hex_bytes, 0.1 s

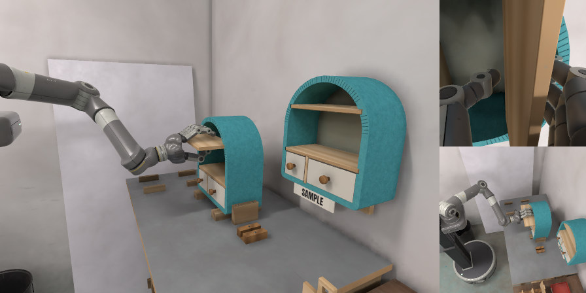R -43 186 939, 88 -18 43, -15 -98 -11, 34, tips 0 -30 176, 30 28 178, 0 27 178, -30 27 178. Base. Camera 466, 0 22 98, 100 -1 0

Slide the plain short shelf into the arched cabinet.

7FE8027FC800800800C66800800800800800800800800800800800800800800800
